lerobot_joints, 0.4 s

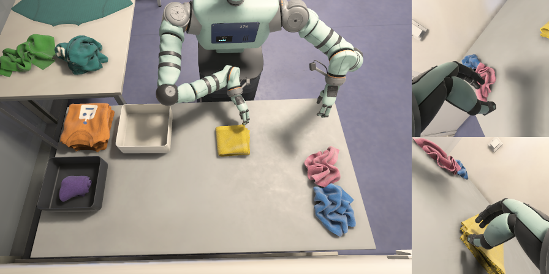R joints 82 27 -94 127 46 -122 147, 406 41 812, 37 10 -92, 89 26 38, 25, tips 13 22 105, 18 60 104, 4 59 105. L joints 35 61 8 130 113 -135 87, 446 311 961, -9 0 -100, -99 9 9, 39, tips 13 -14 104, 18 -65 105, 3 -65 105. Torso joints 175. Base. Camera 948 -107 1797, -42 -2 -91, 2 100 -3
{"right_j1.pos": 82.0, "right_j2.pos": 26.7, "right_j3.pos": -94.4, "right_j4.pos": 127.3, "right_j5.pos": 45.9, "right_j6.pos": -122.2, "right_j7.pos": 147.4, "right_grip.pos": 31, "right_thumb_x.pos": 12.6, "right_thumb_y.pos": 21.9, "right_thumb_z.pos": 104.5, "right_index_x.pos": 17.7, "right_index_y.pos": 60.0, "right_index_z.pos": 104.3, "right_middle_x.pos": 3.8, "right_middle_y.pos": 59.0, "right_middle_z.pos": 104.8, "left_j1.pos": 34.8, "left_j2.pos": 60.6, "left_j3.pos": 8.3, "left_j4.pos": 130.5, "left_j5.pos": 113.4, "left_j6.pos": -134.9, "left_j7.pos": 86.7, "left_grip.pos": 48, "left_thumb_x.pos": 12.7, "left_thumb_y.pos": -13.6, "left_thumb_z.pos": 104.4, "left_index_x.pos": 17.6, "left_index_y.pos": -65.1, "left_index_z.pos": 105.3, "left_middle_x.pos": 3.0, "left_middle_y.pos": -65.2, "left_middle_z.pos": 105.1, "t1.pos": 174.9, "forward.pos": 0.0, "left.pos": 0.0, "turn_left.pos": 0.0}

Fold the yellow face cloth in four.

{"right_j1.pos": 84.9, "right_j2.pos": 31.1, "right_j3.pos": -91.7, "right_j4.pos": 131.3, "right_j5.pos": 50.7, "right_j6.pos": -117.6, "right_j7.pos": 142.8, "right_grip.pos": 47, "right_thumb_x.pos": 12.5, "right_thumb_y.pos": 13.9, "right_thumb_z.pos": 104.4, "right_index_x.pos": 17.7, "right_index_y.pos": 64.4, "right_index_z.pos": 104.9, "right_middle_x.pos": 3.4, "right_middle_y.pos": 64.5, "right_middle_z.pos": 104.9, "left_j1.pos": 34.8, "left_j2.pos": 60.6, "left_j3.pos": 8.3, "left_j4.pos": 130.5, "left_j5.pos": 113.3, "left_j6.pos": -134.9, "left_j7.pos": 86.7, "left_grip.pos": 48, "left_thumb_x.pos": 12.8, "left_thumb_y.pos": -13.4, "left_thumb_z.pos": 104.4, "left_index_x.pos": 17.6, "left_index_y.pos": -65.8, "left_index_z.pos": 105.3, "left_middle_x.pos": 3.0, "left_middle_y.pos": -65.3, "left_middle_z.pos": 105.0, "t1.pos": 174.9, "forward.pos": 0.1, "left.pos": 0.0, "turn_left.pos": 0.0}
